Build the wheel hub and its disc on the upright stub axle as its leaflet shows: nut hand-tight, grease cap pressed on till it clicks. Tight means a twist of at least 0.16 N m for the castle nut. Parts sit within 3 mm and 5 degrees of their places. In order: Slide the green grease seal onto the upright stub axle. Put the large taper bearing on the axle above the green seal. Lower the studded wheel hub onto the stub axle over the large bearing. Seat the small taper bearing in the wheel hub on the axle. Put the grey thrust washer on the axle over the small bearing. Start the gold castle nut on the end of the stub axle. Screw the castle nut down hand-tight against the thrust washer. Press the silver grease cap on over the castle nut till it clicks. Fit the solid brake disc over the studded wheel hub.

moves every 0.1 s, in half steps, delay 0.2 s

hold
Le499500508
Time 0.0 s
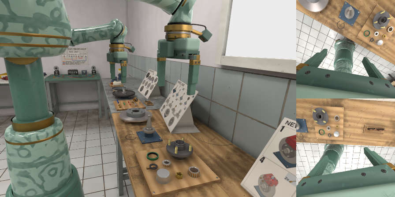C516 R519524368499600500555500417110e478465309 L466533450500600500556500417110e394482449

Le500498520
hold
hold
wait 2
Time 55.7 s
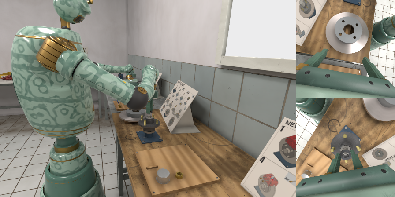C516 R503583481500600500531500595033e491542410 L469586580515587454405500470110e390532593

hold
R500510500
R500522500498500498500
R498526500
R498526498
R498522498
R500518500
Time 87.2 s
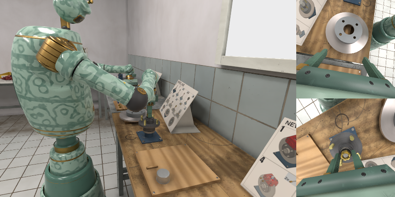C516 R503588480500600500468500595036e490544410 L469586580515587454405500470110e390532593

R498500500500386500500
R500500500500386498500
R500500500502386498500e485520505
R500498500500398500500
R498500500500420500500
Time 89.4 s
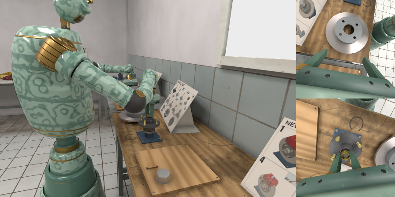C516 R503588480500600500444500583026e489545410 L469586580515587454405500470110e390532593

R498498500500614500500e508486497
R498498500500614500500
R498498500500614500500
R498498500500614500500
R498498500500614500500e506488497
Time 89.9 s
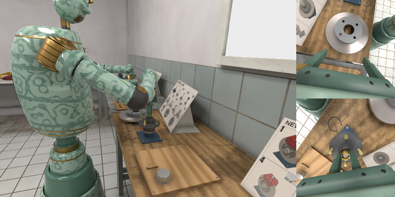C516 R503588480500600499544501590026e492540409 L469586579515587454405500470110e390532593

R498498500500614500500
R498498500500612500500
R498498500500612500500
R498498500500614500500
R498498500502614500500e506490497
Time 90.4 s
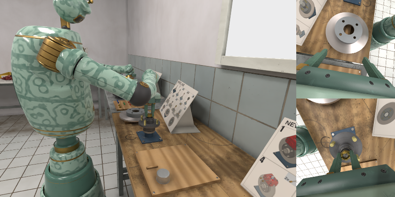C516 R503588480499600499598501518026e493537409 L469586579515587454405500470110e390532593

R498498500502614500500
R498498500502614500500
R498498500502614502500
R500498502500614502500
R500498500500614500500e504488498
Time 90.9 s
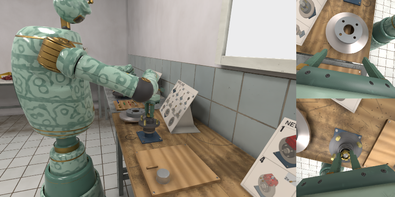C516 R503588480499600500557501418026e496532408 L469586580515587454405500470110e390532593

R500498500502602500500
R500498500502582500500
R500498500502550500500
R500498500502522500500
hold
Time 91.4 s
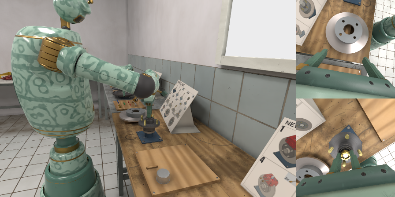C516 R503589480499600501478500403026e497529408 L469586580515587454405500470110e390532593

hold
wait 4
R500498500500500500510
hold
hold
R498498498502500500500
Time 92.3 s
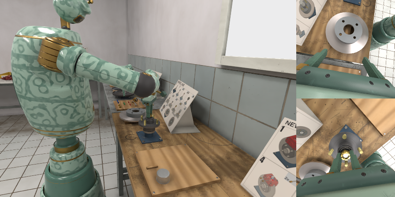C516 R503588481499600500468500405036e497529408 L469586580515587454405500470110e390532593

R498498498502490500500
R500500500500450500500
R500500500500408500500
R498500500500388500500
R498500500500386498500e492522501
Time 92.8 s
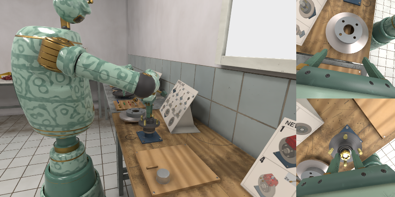C516 R503588480499600501492501400036e497530408 L469586579515587454405500470110e390532593

R500500500500386498500
R500498500500386500500
R500498498500386500500
R498500498500388500500
R498500498500388500500e490520503
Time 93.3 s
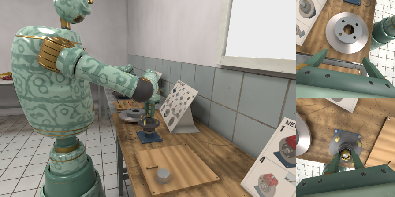C516 R503588481499600500582501443036e495534408 L469586580515587454405500470110e390532593

R500500500500386500500
R500500500500386498500
R500500500500386498500
R500498500500386498500
R500500498500386500500e489520505
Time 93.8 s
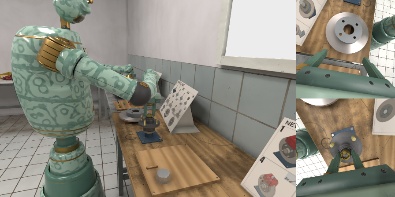C516 R503588480499600500595501532036e493538409 L469586580515587454405500470110e390532593

R498500500500386500500
R498500500500388500500
R500498500500386498500
R500500498500386498500e488518503
R500500500500386500500
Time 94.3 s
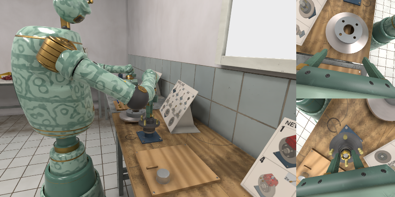C516 R503588480499600499520501598036e491542410 L469586580515587454405500470110e390532593

R500498500500386500500
R500500500500386500500e490518503
R500500500502386500500
R498500500500386500500
R498498500500390498500e487516505
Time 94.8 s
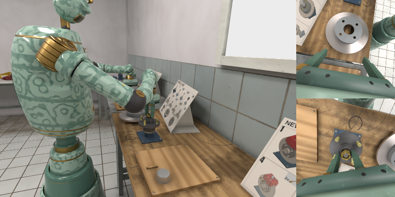C516 R504588480500600500419500558036e488547411 L469586580514587454405500470110e390532593

R498498500500410498500
R500500500500434500500
R500500500500464500500
hold
R498498498500498500500
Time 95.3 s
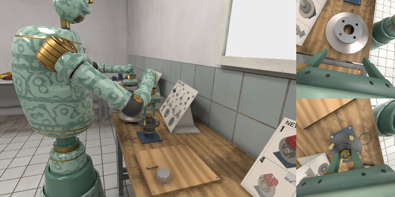C516 R504588481500600501402500482036e486550412 L469586580515587454405500470110e390532593

R500498498500500500484
hold
R500500500
hold
R500500500500512500500
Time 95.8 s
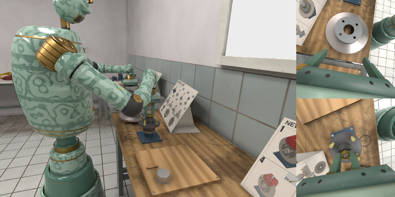C516 R503588480500600501402500480026e486550412 L469586580515587454405500470110e390532593

R500500500500552500492
R500500500500590500500e506492497
R500500500500610500500
R500500500500614500500
R500500500500614500500
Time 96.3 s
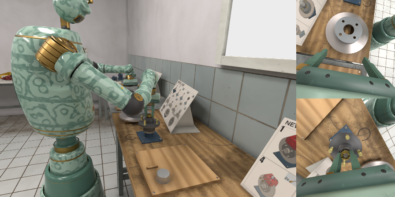C516 R503588480500600500406500534026e487548411 L469586579515587454405500470110e390532593

R500500500500612500500e508488497
R500500498500614500500
R500500498500614500500
R500500498500614500500e508486497
R500500498500614500500
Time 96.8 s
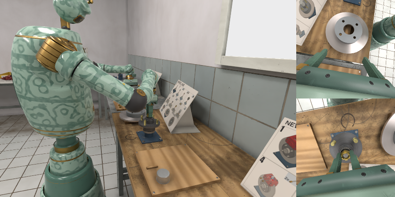C516 R503588480500600500472500596026e489544410 L469586580515587454405500470110e390532593

R500500498500614500500
R500500498500614500500
R500500498500614500500e506488497
R500500498500614500500
R500500498500614500500
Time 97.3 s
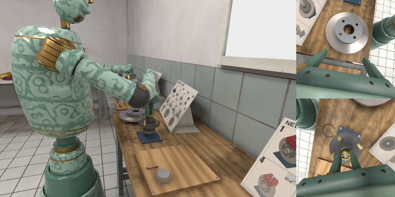C516 R503588480499600499576501565026e492539409 L469586580515587454405500470110e390532593

R500500498500614500500
R500500498500614500500e506488497
R500500498500614500500
R500500498500614500500
R500500498500614500500
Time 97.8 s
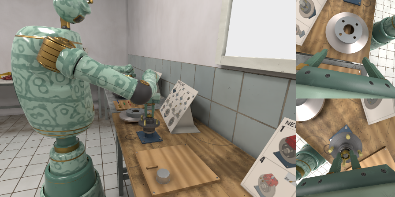C516 R503588481499600500594501467026e494535408 L469586580515587454405500470110e390532593

R500500498500614500500
R500500500500614500500e504490496
R498500500500614500500
R500500500500608500500
R500500500502590500500
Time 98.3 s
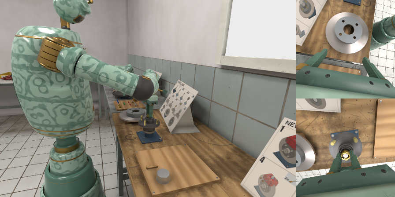C516 R503588480499600500519501402026e496531408 L469586579515587454405500470110e390532593

R500500500500568500500
R500500500500536500500
hold
R500500500500502500500
hold
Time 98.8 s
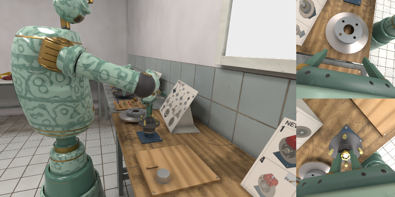C516 R503589480499600501469501405026e497529408 L469586580515587454405500470110e390532593

hold
R500500500500500500510
hold
hold
hold
R498498500502488500500
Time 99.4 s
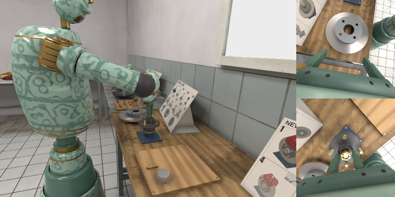C516 R504589480499600501468500405036e497529408 L469586580515587454405500470110e390532593

R498498500502448500500
R498500498500410500500e492518499
R498500498500390498500
R498500500500386498500
R500500500500386500500
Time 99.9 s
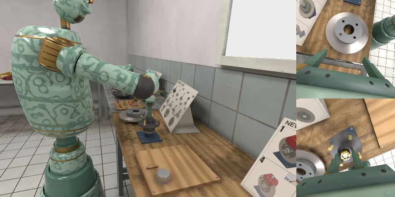C516 R503589480499600501513501401036e496531407 L469586580515587454405500470110e390532593

R500500500500386500500
R500500500500388500500e492520503
R500498498500386498500
R498500498500386498500
R500500500500386498500
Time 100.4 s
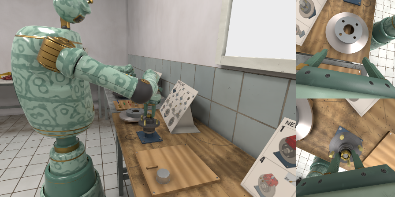C516 R503589480498600501596502471036e494536408 L469586580515587454405500470110e390532593

R500500500500388500500e491518507
R500498500500386500500
R498498500500386498500
R500500500500388498500
R500500498500386498500e489518505
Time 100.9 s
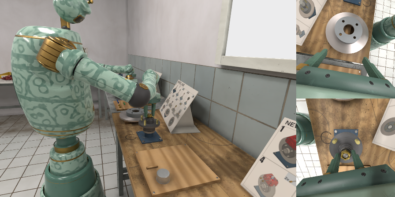C516 R503589480499600500580501560036e493539409 L469586580515587454405500470110e390532593

R500500498500386500500
R500498500500386500500
R498500500500386498500
R498500500500386498500e488520503
R500500500500386500500
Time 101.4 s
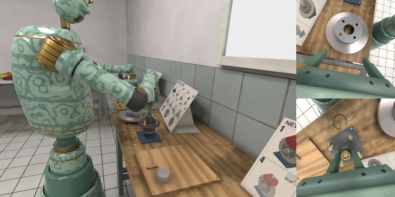C516 R503589480500600500478500598036e490543410 L469586580515587454405500470110e390532593

R500500500500386500500
R500498500500386500500
R498500500500386500500e488518503
R500500500500392500500
R500500500500410498500
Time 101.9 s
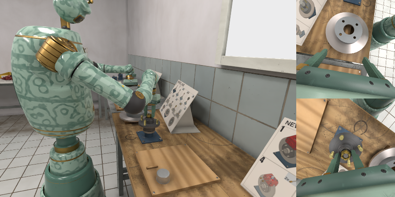C516 R503589480500600500408500540036e488547411 L469586580515587454405500470110e390532593

R500498500502434498500
R498498498500464500500
R498500498500488500500
R500500500500498500500
R500500500500500500480
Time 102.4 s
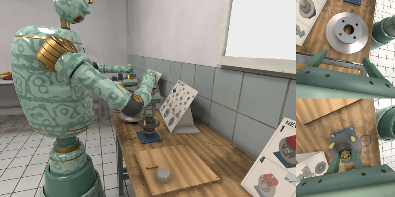C516 R503589480500600501402500480036e486549411 L469586580515587454405500470110e390532593

hold
hold
R500498500
R500498500500512500500
R500498500500552500500e500498500
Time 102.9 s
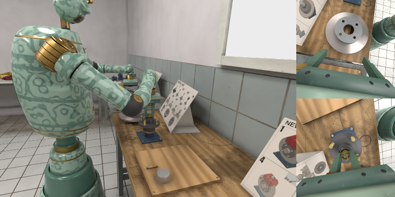C516 R503589480500600501402500480026e486550411 L469586580515587454405500470110e390532593

R500498500500592500500
R500498500500610500500
R500498500500612500500
R500498500500612500500e510488497
R500498500500614500500
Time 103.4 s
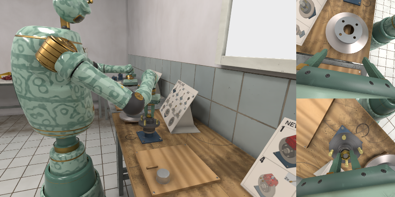C516 R503589480500600500410500544026e487548411 L469586579515587454405500470110e390532593

R500498500500614500500
R500498500500614500500
R500498498500614500500e506486497
R500498498500614500500
R500498498500614500500
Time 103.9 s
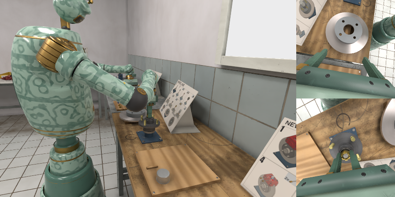C516 R503589480500600499493501600026e490543410 L469586580515587454405500470110e390532593

R500498498500614500500
R500498498500614500500e508488497
R500498498500614500500
R500498498500614500500
R500498498500614500500
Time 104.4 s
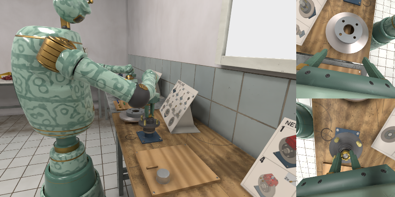C516 R503589481499600500588501547026e493539409 L469586580515587454405500470110e390532593

R500498498500614500500
R500498498500614500500e504488496
R500498498500614500500
R500498498500614500500
R498498498500614500500
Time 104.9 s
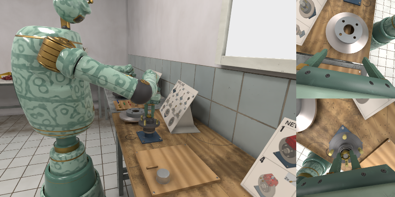C516 R503589481499600500590501457026e494536408 L469586580515587454405500470110e390532593

R498498498500612500500
R498498500500612500500e505490494
R498498500500604500500
R498498500500576500500
R498498500500548500500
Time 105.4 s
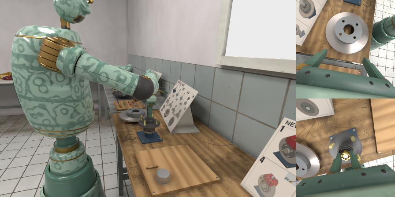C516 R503589480499600501510501400026e496532408 L469586580514587454405500470110e390532593

R498498500502532500500
R498498500502524500500
R498498500500514500500
hold
hold
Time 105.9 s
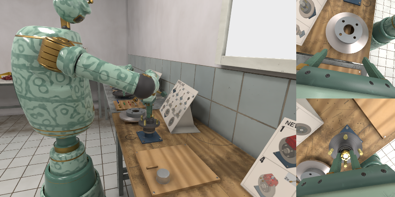C516 R503589480500600501473501404026e497530408 L469586580515587454405500470110e390532593

R498496500502502500510
hold
R500496498500502500500
hold
R500500500
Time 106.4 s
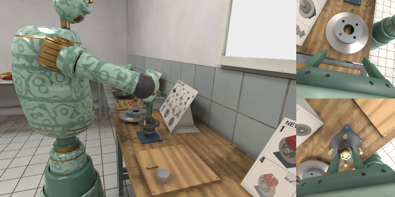C516 R503589480499600501472501404036e497530407 L469586580515587454405500470110e390532593

hold
hold
hold
R500482500
R500466496500500500503
R503454472
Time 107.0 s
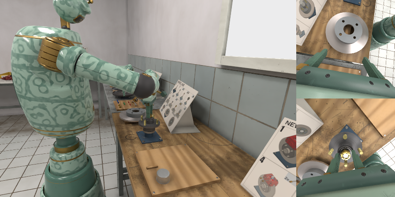C516 R503587480499600501472501404036e497529407 L469586580515587454405500470110e390532593

R506458444500500500504
R513484415
R516514399500500500504e488512404
R515530391e478520401
R515532391498500502505e472516401
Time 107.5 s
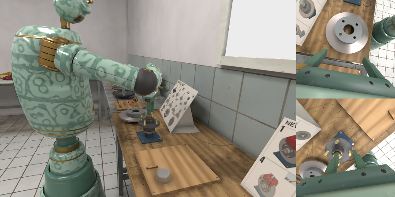C516 R506582465500600502472502404047e497525391 L469586579515587454405500470110e390532593

R515532391
R515532391498500500504
R515530391
R515530391500500500504
R515530391
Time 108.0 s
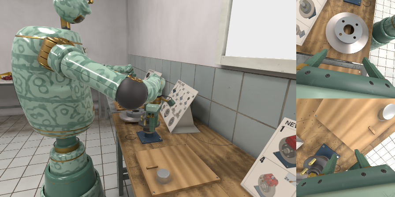C516 R509590436500600501472501404056e488527366 L469586580515587454405500470110e390532593

R515530391498500500505
R515530391
R517530393500500500504
R517530395
R514526403
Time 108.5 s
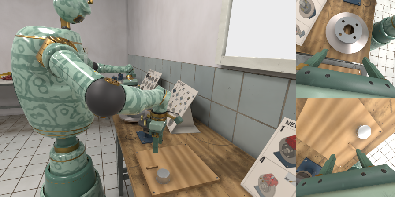C516 R513599407499600501472501404069e474525348 L469586580515587454405500470110e390532593

R510520425
R507514450
R504506476
hold
hold
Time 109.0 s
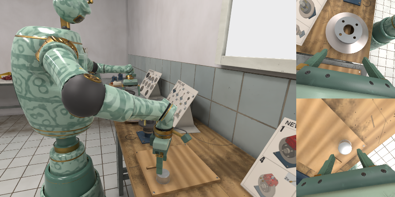C516 R516603390499600501472501404069e468522342 L469586579515587454405500470110e390532593

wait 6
R498500500
hold
hold
hold
R504510500500500500495
R506520503498500500491
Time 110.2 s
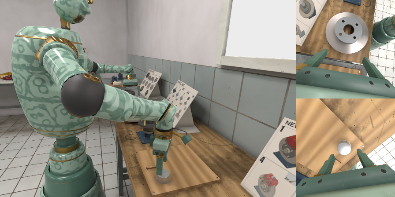C516 R516604390499600501472501404069e467522342 L469586579515587454405500470110e390532593

R506530505
R506538505
R504538500
R500536500
R500528500
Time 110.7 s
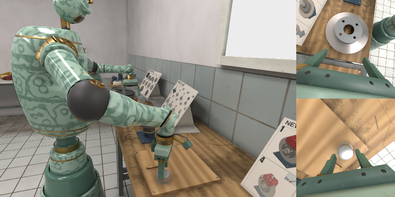C516 R517611391499600500472500404060e469525344 L469586580515587454405500470110e390532593

R500522500
R500512500
R498504500
hold
R500498498500500500478
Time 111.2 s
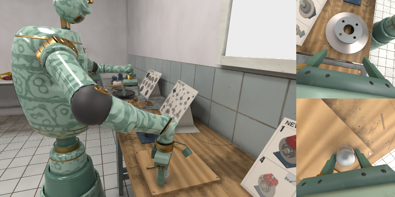C516 R517617391499600500472500404060e470529346 L469586579515587454405500470110e390532593

hold
R500500500
hold
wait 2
R500484500
R500464500
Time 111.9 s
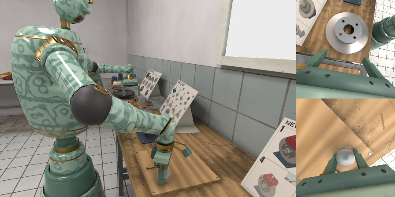C516 R517617391499600500472500404049e470529346 L469586579515587454405500470110e390532593

R500436500
R498412502
R497396506
R497394514
R493402533
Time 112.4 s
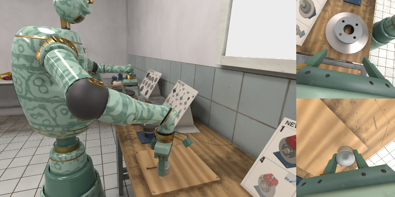C516 R517605391500600500472500404049e469523343 L469586579515587454405500470110e390532593

R490414555
R488438579
R484462597
R483484603
R481494607
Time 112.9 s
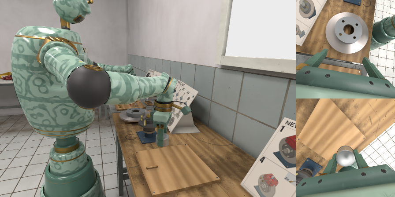C516 R515580405500600500472500404049e475518347 L469586579515587454405500470110e390532593

R481500607
R481502609
R483502607
R483502607
R481502607
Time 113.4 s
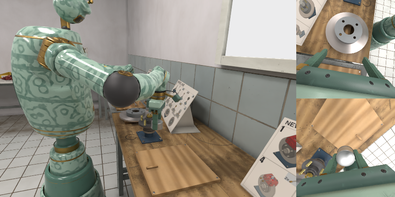C516 R511580430499600500472499404049e486523362 L469586579514588454405500470110e390532593

R481502607
R481502607
R481502605
R483502603
R484502595
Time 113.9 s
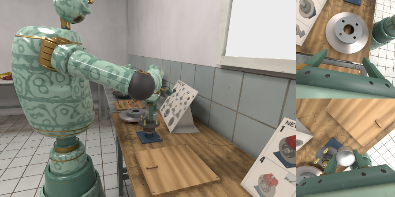C516 R507581458499600499472499404049e497525387 L469586580514588454405500470110e390532593

R487500573
R491500547
R496500520
R500498504
R500498500
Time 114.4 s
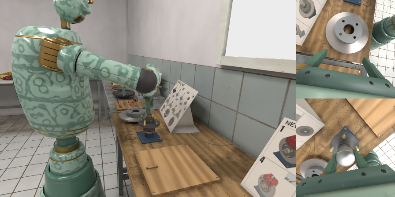C516 R504581480499600500472499404049e498525408 L469586580515587454405500470110e390532593

hold
hold
hold
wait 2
R498510498e494516497
R498522498e492524497
